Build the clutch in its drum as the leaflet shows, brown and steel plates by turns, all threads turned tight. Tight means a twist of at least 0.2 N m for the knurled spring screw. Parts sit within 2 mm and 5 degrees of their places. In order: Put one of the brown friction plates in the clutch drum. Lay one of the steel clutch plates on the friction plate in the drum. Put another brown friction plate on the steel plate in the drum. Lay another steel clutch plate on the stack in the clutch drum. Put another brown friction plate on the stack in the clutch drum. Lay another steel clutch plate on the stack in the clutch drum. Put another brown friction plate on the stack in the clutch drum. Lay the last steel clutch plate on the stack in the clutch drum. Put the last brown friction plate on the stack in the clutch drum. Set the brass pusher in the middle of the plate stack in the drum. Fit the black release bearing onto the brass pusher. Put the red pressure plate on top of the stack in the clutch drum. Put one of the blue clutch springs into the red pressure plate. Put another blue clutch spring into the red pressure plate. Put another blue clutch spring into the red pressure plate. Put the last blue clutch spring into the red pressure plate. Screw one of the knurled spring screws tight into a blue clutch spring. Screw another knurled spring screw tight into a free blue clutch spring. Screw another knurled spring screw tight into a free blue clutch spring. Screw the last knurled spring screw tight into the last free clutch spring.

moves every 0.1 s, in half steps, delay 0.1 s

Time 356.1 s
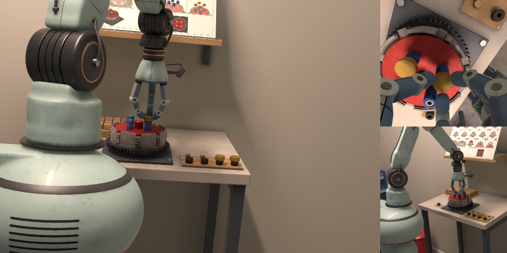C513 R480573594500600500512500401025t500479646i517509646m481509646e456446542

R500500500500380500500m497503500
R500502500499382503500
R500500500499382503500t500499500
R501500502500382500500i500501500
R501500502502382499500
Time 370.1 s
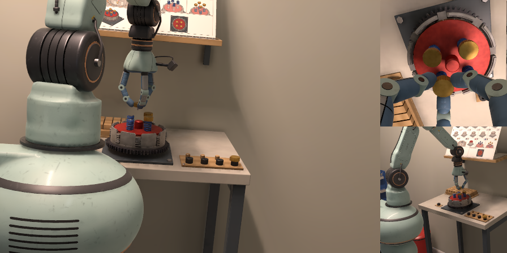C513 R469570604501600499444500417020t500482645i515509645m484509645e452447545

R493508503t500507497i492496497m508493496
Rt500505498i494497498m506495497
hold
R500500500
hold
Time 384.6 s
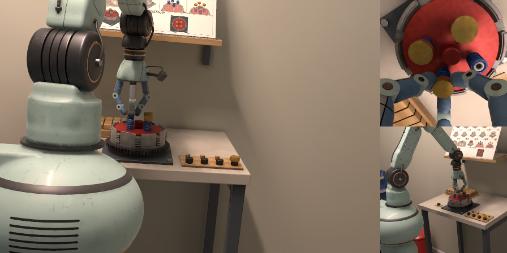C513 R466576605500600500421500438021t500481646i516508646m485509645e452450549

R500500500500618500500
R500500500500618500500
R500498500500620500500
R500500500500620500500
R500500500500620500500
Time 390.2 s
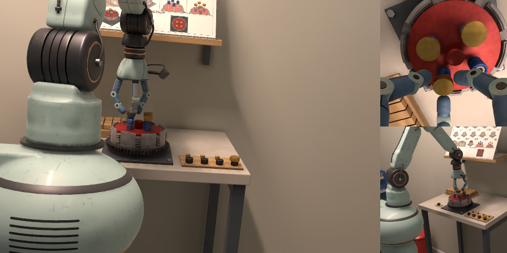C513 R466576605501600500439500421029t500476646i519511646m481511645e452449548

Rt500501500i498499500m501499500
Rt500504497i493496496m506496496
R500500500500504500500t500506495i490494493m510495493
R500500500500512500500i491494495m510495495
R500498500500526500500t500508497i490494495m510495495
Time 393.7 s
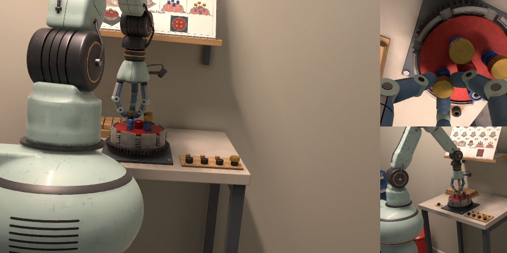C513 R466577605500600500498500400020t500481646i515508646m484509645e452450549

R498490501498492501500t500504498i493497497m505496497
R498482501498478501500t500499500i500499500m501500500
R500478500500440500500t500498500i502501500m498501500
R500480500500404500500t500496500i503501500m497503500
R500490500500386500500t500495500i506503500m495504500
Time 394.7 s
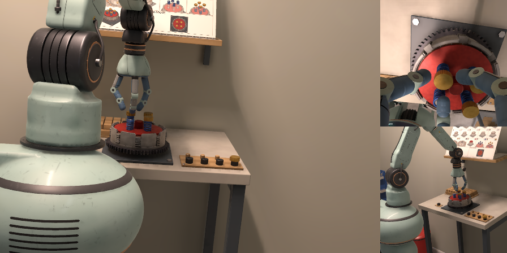C513 R466573605501600500599499483036t500474647i522513646m478513646e452448547

R500500500501380502500
R500500500501382502500
R500500500500380500500
R500500500500380500500
R500500500498380501500
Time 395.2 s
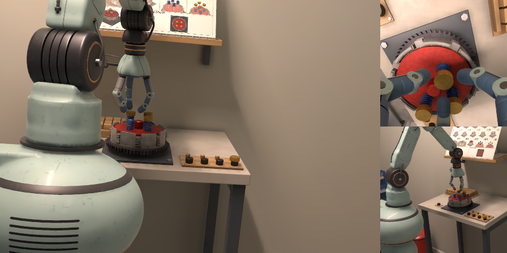C513 R466573605500600500559500581038t500473647i523514646m477513646e452448547

R500500500498380501500
R500500500500382500500
R500500500500380500500
R500500500500380500500
R500500500500384500500
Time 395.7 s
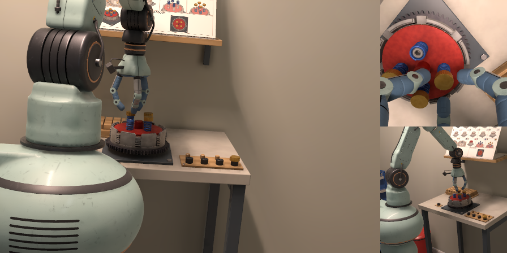C513 R466573605500600499452501588038t500473647i523514646m477513646e452448547

R500500500500382500500
R500500500498380501500t500501500
R500500500498382501500t500504499i496497499m504498499
R500500500500380500500t500502500i498499500m502499500
R500504500500380500500t500504499i496497499m504497499
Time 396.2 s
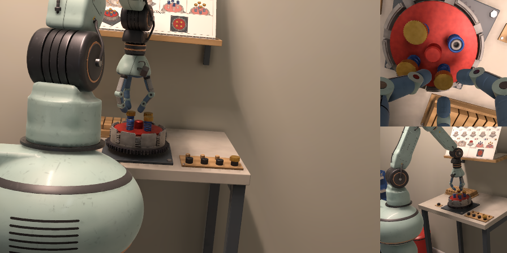C513 R466573605500600499400500497034t500475646i522513646m478513646e452449547

R500510500500380500500t500499501i500500501m500500501
R500514500501380502500
R500514500501390502500
R500508500500430500500t500499500
hold
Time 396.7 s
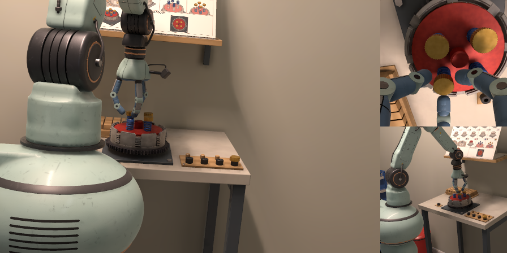C513 R466576605500600500452500412033t500475647i521512647m479512647e452449549

R500500500500496500500
hold
hold
Rt500507500i494497500m506497500
Rt500503499i497498499m503498499
Rt500509497i489493495m511493495
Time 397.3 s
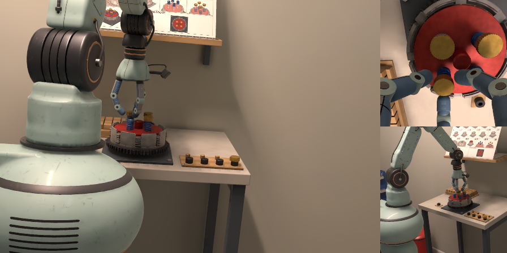C513 R466576605500600500457500410031t500476647i520512647m480512647e452450549

Rt500505500i495497500m505497500
Rt500501501i501501501m499501501
R500500500t500504498i493496497m508496497
Rt500512493i483490489m517490489
Rt500517490i477487484m523487484
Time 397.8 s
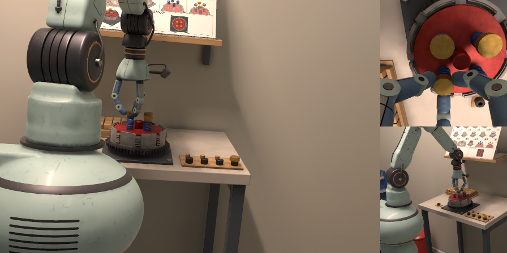C513 R466576605500600500457500410021t500481646i516509646m484509646e452450549

R500500500500504500500i478487486m522488486
R500500500500528500500i479488487
R500498500500558500500t500515492
R500498500500588500500
R500498500499606498500
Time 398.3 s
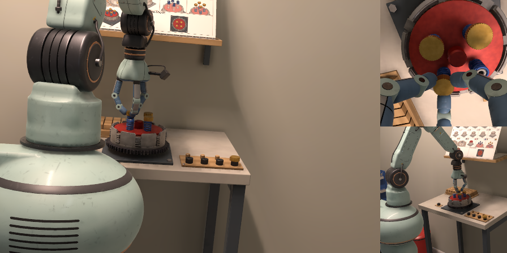C513 R466576605500600500432500427019t500482645i516508645m485509645e452450549

R500498500499614498500
R500498500500616500500
R500498500500616500500
R500498500500616500500
R499498498500616500500
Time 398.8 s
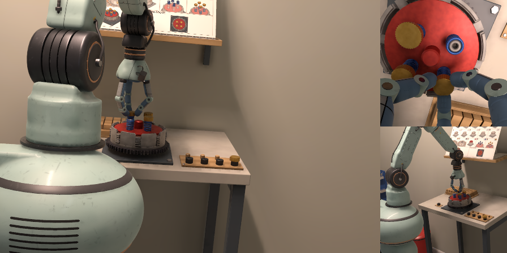C513 R466576606500600499401500515019t500482645i516508645m485509645e452450549

R499498498500614500500
R499498498499614498500
R499498498499606498500i478490487m520487487
R499498498500598500500
R499498498500588500500
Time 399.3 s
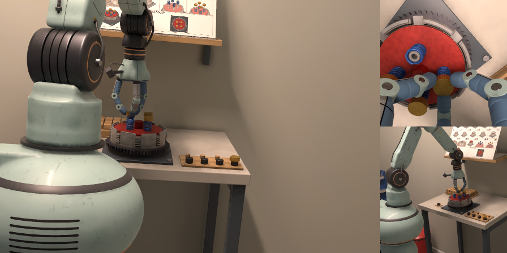C513 R466576606500600499464501593019t500482645i516508645m485509645e452450549

R500498500500578500500
R500498500500568500500
R499498498500564500500
R499498498500562500500
R500498500500558500500
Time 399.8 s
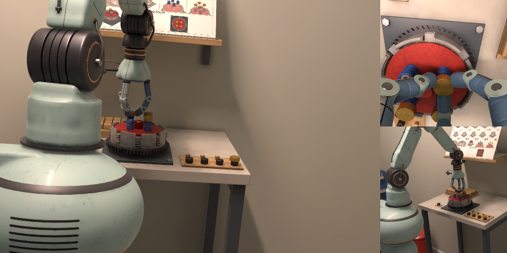C513 R466576605500600499539501592019t500482645i515509645m485509645e452450549

R500498500500556500500
R499498498499550498500
R500498500499544498500
R500498500500542500500i477491487m519485487
R500498500502542499500
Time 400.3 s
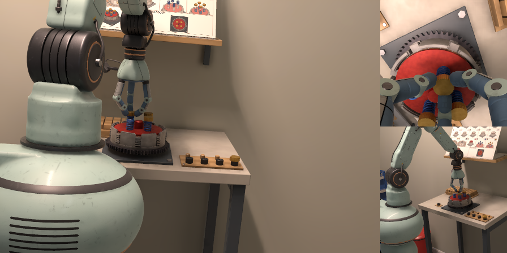C513 R466576605500600499577501564019t500482645i516507645m486510645e452450549

R498498501502542499500
R498498501500540500500i476493486m518485487
R500498500500532500500
R500498500500520500500
R500498500500514500500m517483487
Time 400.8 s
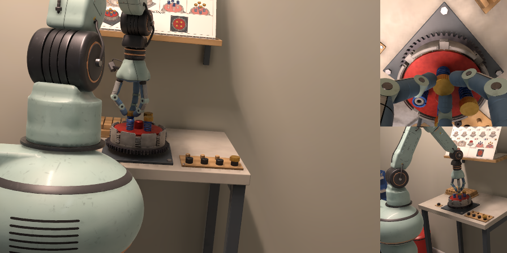C513 R466576605500600500593500537019t500482645i516507645m486510645e452450549

R500498500500514500500
R500498500500516500500i475495486
R498498501500516500500
R500498500500514500500i474495486m516482486
R500498500500514500500
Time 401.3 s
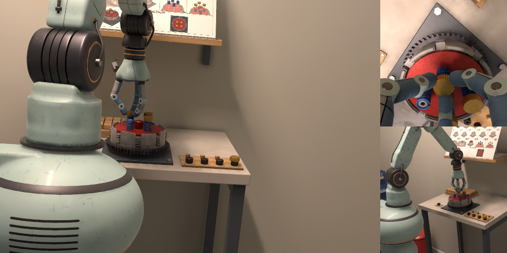C513 R466576605500600499597500523019t500482645i517507645m487511645e452450549

R500498500500516500500i474496486m516481486
R500498500500516500500
R500498500500516500500
R500500500500496500500t501515493i473497486m515480487
hold
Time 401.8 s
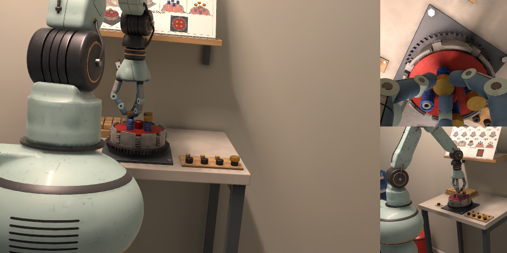C513 R466576605500600499599500511019t500482645i517507645m487511645e452450549

hold
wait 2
R497494499t500509496i485497493m510490493
R497488499t500501500i498500500m501499500
R497482499t500498500i501501500m499500500
R498476501t500496500i503502500m497501500
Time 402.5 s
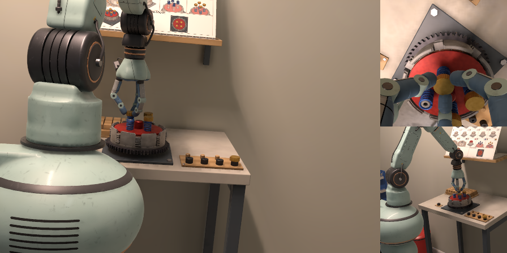C513 R466575605500600499599500516022t500481646i517508646m485511646e452450549

R500478500t500496500
R500482500t500496500i504503500m495502500
R500488500t500497501i503503501m495501501
Rt500497501i503503501m496501501
hold
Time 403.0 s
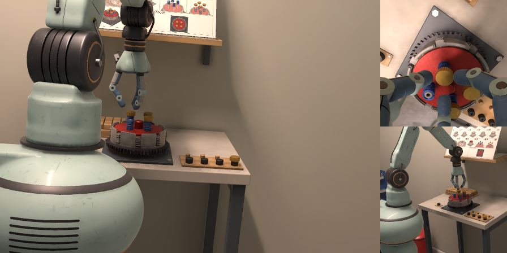C513 R466570605500600500599500516030t500477646i520511646m481512646e451448545

hold
R513500499500488500500t500499500m499500500
R528498494500476500500
R553496487500456500500
R575496482500436500500
R589500478500422500500
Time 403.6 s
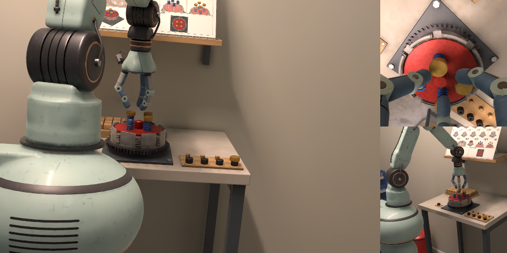C513 R472570604500600500594500534035t500474646i522512647m478513647e453447545

R591508477500418500500
R593516478500416500500
R593522478499414498500
R593528478499414498500
R595534478499412498500
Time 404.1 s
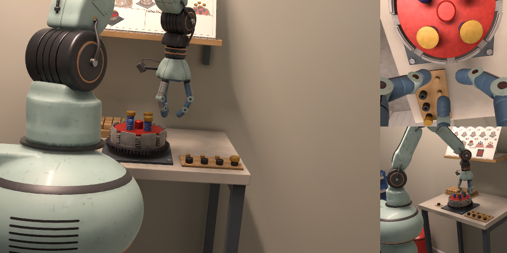C513 R494572599499600500552501585035t500474646i522512647m478513647e464450546

R596536479499412498500
R596538479499412498500
R596538479500410500500
R596540479502410499500
R591540479501416497500
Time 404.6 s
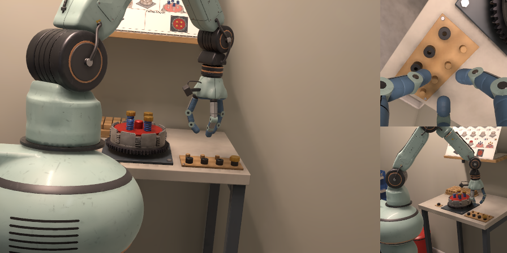C513 R522582592499600499465500594035t500474646i522512647m478513647e480458550

R583538481501422497500
R562530486499440498500
R538518492499462498500
R518508496499482498500
hold
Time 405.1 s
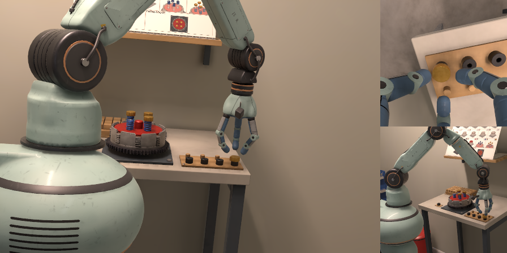C513 R541591588500600500418500557035t500474646i522512647m478513647e493467551

hold
hold
R497506497
R496512495
R496518495
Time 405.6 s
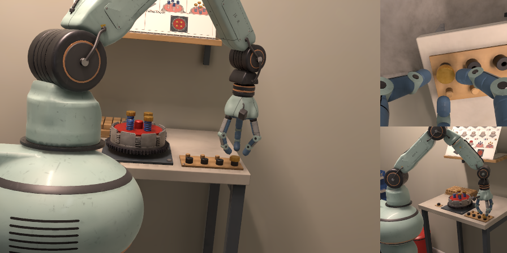C513 R542592587500600499416501555035t500474646i522512647m478513647e494467551

R496522495
R498518496
R499514498
hold
hold
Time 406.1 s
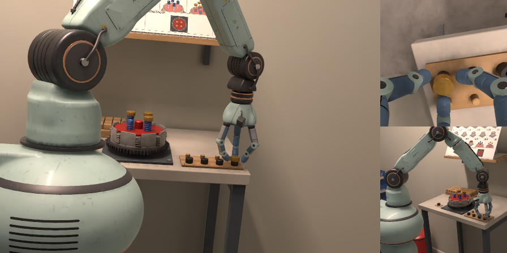C513 R541596587500600499416501555035t500474646i522512647m478513647e495469552

Rt500505500i495497500m505497500
Rt500512500i490495500m510494500
Rt500505500i497499500m503498500
Rt500504498i494497497m506497497
Rt500505497i491495495m509494495
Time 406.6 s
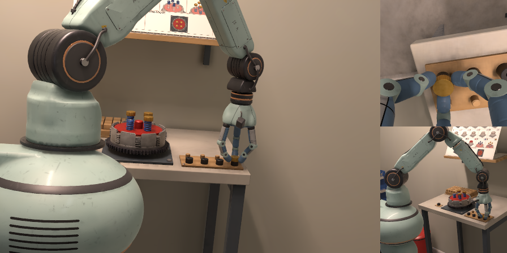C513 R541597586500600499416501555023t500481647i517510647m483510647e495470552

Rt500508496i489494494m511493494
hold
hold
R500494500t500506498i493496497m508495496
R500488500500498500500
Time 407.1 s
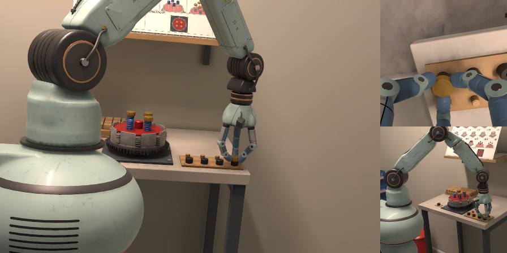C513 R541597586500600499416501555021t500481646i515509645m484509646e495470552

R492476501500494500500
R478466501500488500500
R453460503500472500500
R430458505500456500500
R411456507500446500500
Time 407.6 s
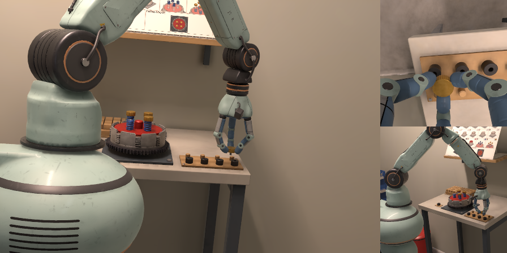C513 R538591587501600500413501548021t500481646i516509646m484509646e490464550

R400456507501438502500
R398458508501436502500t500508496i491495496m510494495
R397458509501436502500t500509496i490494495m511493494
R397458509498438501500i489494495m512493494
R397460509498438501500
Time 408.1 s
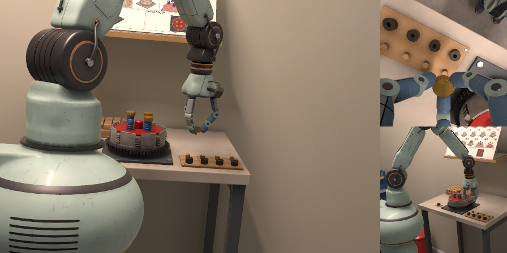C513 R510578589501600501400501491021t500482646i515509646m484509646e471451545

R397462509501436502500t500509496
R397468509501436502500m511492494
R397480509499436503500
R398490512499436503500
R415504511501448502500
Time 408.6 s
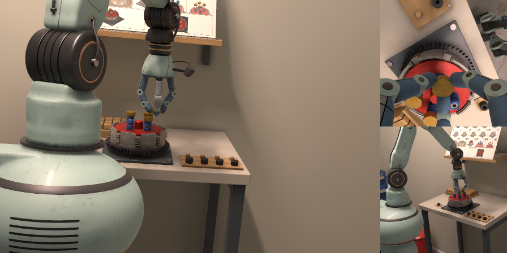C513 R482569591501600501424501435020t500482646i515509646m484509646e455444537

R436516509501460502500
R466516506501478502500
R488510503500492500500t500507497i491495496m509494496
R498506501t500506497i493496497m508494496
Rm507495496
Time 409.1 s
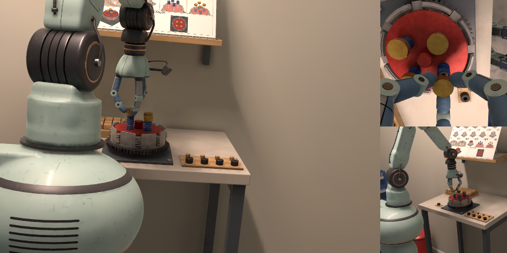C513 R467572593501600501447501415020t500481646i515509646m484509646e451444538

R500500500501500502500
hold
hold
R500504500497500499500
R500508500496500495500
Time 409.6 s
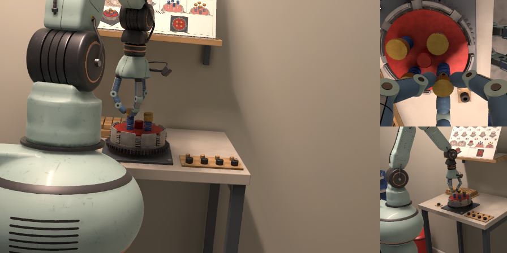C513 R467572593500600501447501415021t500481646i515509646m484509646e451444538

R500510500
R498510501
R500508500
R500508500500502500500
R500506500500508500500
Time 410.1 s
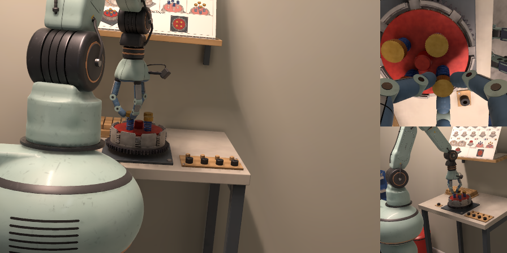C513 R467574593502600499448500415021t500481646i515509646m484509646e451445540

R500504500500520500500
R500500500500558500500
R500500500500596500500
R500500500498614501500
R500500500498616501500t500508497i491496496m509493496
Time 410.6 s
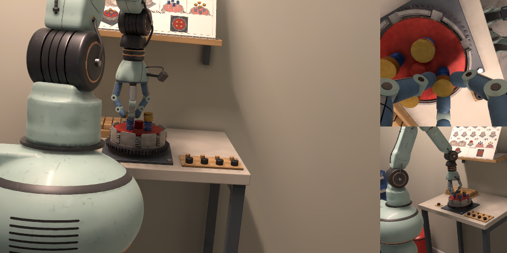C513 R467575593502600498417500444021t500481646i516508646m484509646e452446541

R498500501499618498500t500509496i490495495m510492495
R498500501499618498500i489495494m511492494
R500502500500616500500
R500500500500618500500
R500500500500616500500
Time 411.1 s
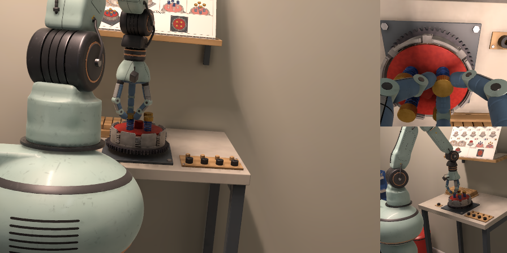C513 R467575593499600497412501548020t500481646i515508646m484509646e452446542

R500500500500618500500
R500500500500618500500
R500500500500616500500
R502500499500616500500
R502500499500618500500
